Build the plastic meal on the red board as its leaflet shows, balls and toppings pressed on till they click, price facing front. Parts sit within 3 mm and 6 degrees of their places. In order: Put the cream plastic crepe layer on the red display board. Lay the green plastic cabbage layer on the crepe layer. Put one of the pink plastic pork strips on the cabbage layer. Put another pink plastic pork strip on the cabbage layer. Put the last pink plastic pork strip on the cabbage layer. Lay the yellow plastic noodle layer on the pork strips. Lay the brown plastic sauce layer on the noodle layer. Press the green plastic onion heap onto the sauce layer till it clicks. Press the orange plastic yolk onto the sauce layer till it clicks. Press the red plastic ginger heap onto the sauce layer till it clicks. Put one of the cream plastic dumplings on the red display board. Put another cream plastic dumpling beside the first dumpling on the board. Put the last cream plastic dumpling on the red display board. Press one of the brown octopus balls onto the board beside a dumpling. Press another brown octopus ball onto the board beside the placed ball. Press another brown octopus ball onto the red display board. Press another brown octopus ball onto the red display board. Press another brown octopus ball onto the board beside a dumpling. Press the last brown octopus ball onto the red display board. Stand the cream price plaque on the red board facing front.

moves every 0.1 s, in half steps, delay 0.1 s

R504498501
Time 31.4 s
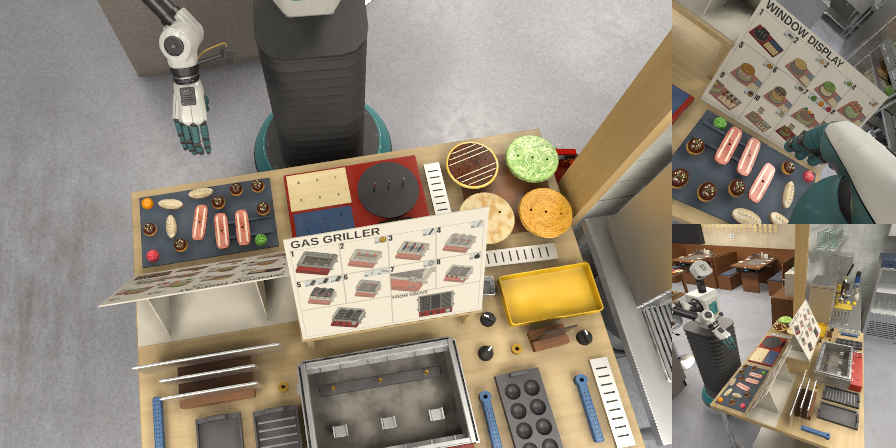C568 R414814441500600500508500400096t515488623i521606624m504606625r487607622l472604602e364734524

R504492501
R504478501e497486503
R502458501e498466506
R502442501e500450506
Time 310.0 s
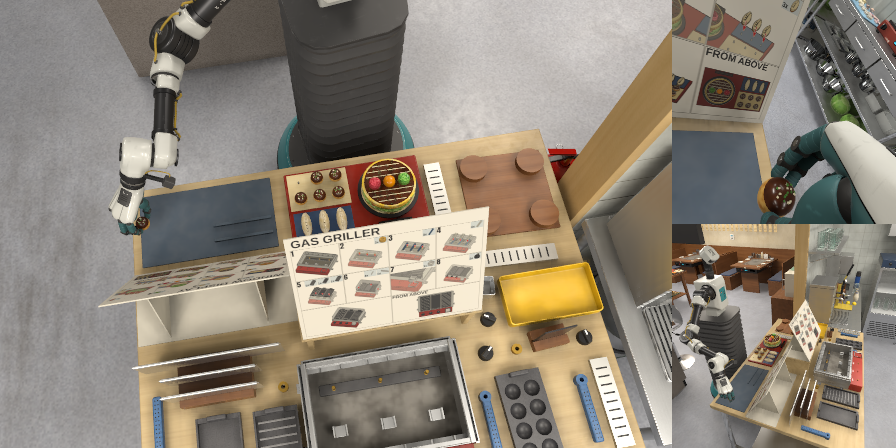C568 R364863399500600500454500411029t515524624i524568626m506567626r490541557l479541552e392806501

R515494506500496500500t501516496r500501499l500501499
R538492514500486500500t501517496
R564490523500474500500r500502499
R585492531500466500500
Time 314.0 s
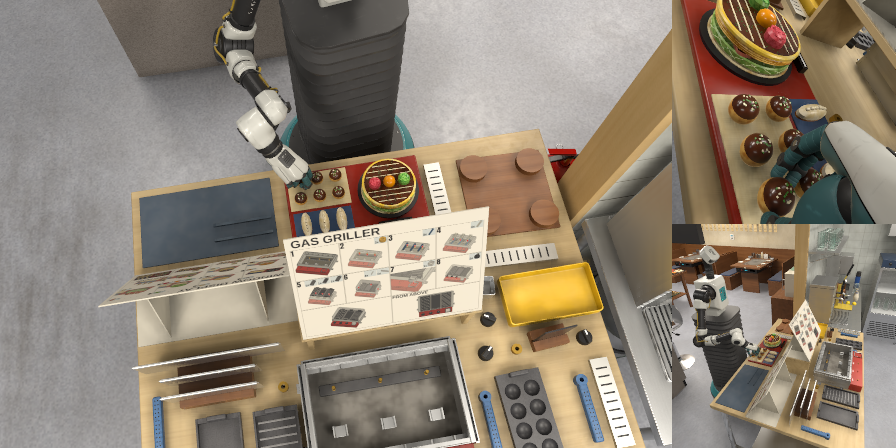C568 R466871434500600501581500442028t515524624i524567626m506567625r490543556l478542551e422837521

R502506501
R502508501
hold
hold
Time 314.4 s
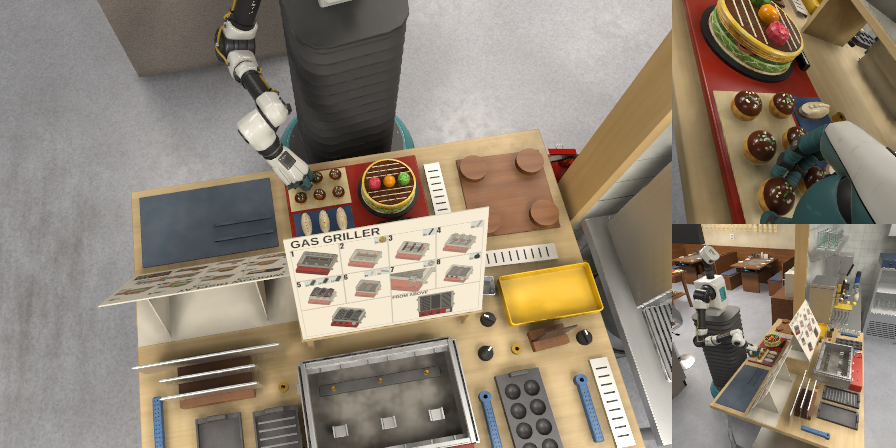C568 R466872434500600500581500442028t516524624i524568626m506567625r490543556l478542551e423837521

hold
R502506501t502525492i498486495m499488495
R502514501t503532489i498482494m499484494
R501520502t503533488
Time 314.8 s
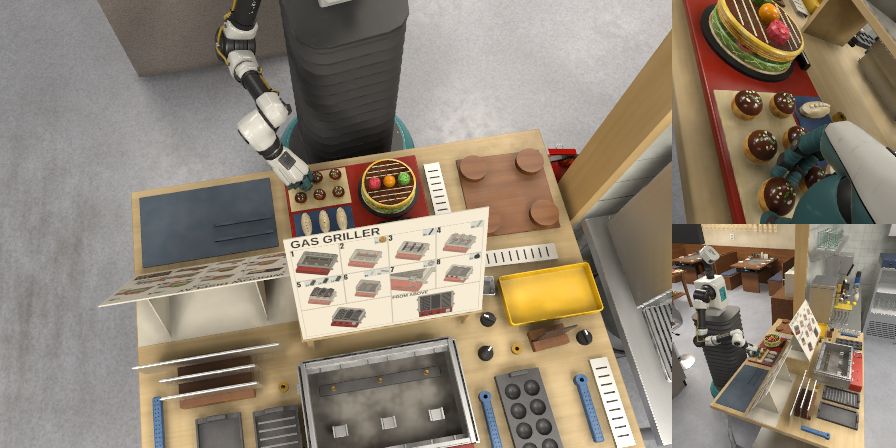C568 R466873434501600500581499442027t516524624i524566625m506566625r490543556l478542551e423837521

R501526502m500486495
Rm500485494
R501520502
R501506502
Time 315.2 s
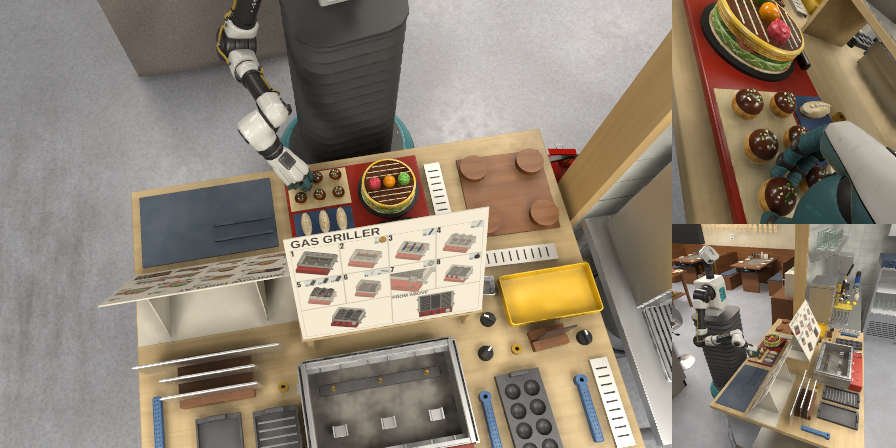C568 R466873434501600499581499442027t516524624i524566625m506566625r490543556l478542551e423837521

R501494502
R501492502
hold
hold
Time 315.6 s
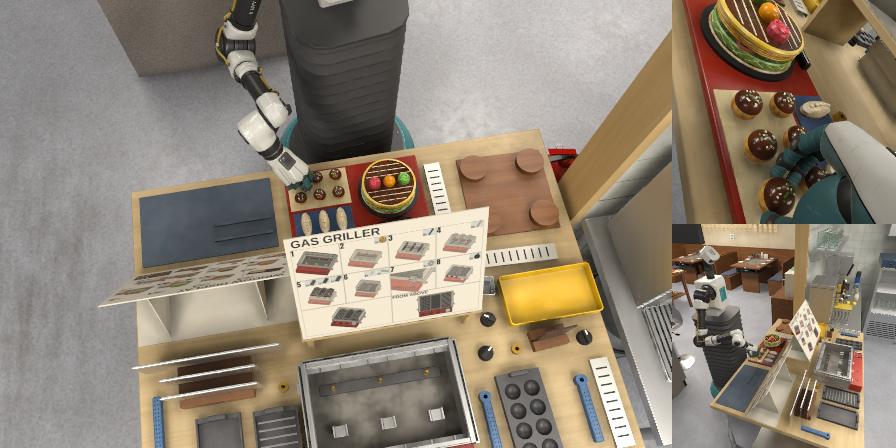C568 R466873434500600501581500442027t516524624i524566625m506566625r490543556l478542551e423837521

Rt502525492i498487496m500488495
Rt501509498i499496499m500496498
Rt500499500i500501500m500501500
Rt500497500i500503500m500503500
Rt500495500i500504500m500504500
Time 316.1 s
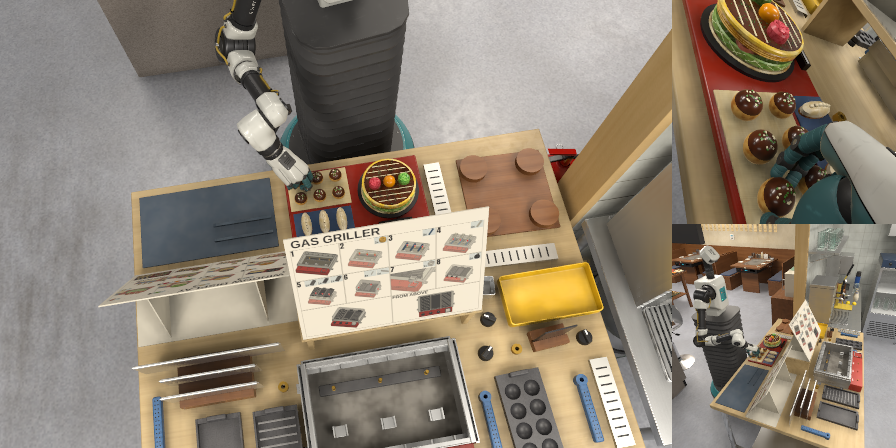C568 R466872434500600500581500442032t515522624i524569625m506569625r490543556l478542551e423837521

Rt500495500i500506500m500507500r500500503l501498502
Rt500497500m500505500r500499504l501497503
Rt499500500r500498507l500498505
R502496499t500501500i499500500r500499504
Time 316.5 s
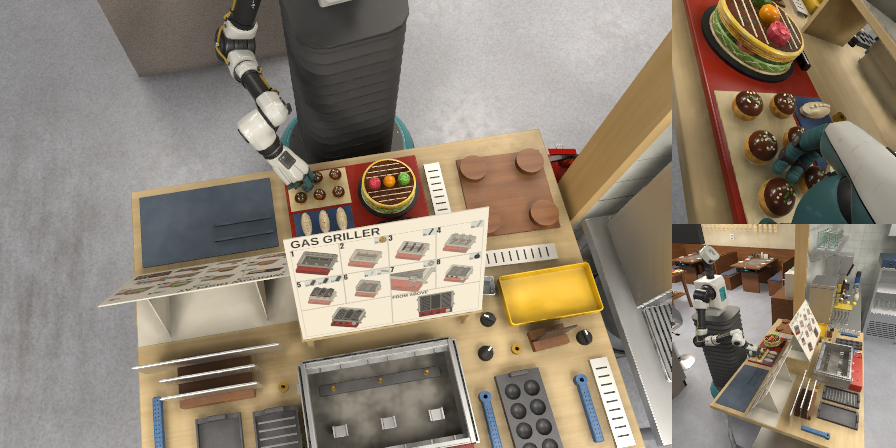C568 R466872435500600500581500442042t515518624i524575625m506575625r490541561l479539555e423837521

R502486501i499500500r500501503l500500502
R502472501r500500502l501500502
R502452501
R502438501l500500502
